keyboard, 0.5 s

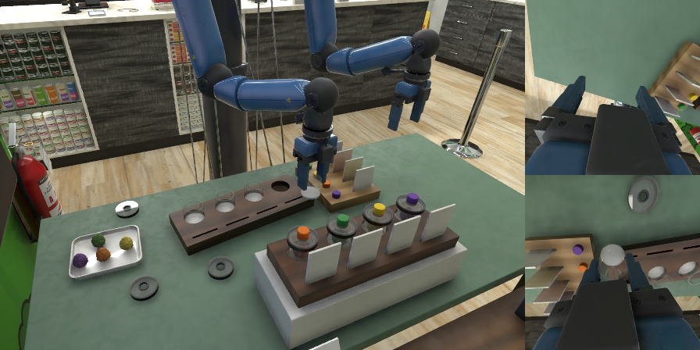R 129 505 717, 0 100 0, -86 0 -52, 49. L 430 454 954, 0 100 0, -83 0 -56, 94. Base. Camera 1466, 1 56 83, 100 -1 0

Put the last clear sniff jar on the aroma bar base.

R> a65 f7 w61 x10
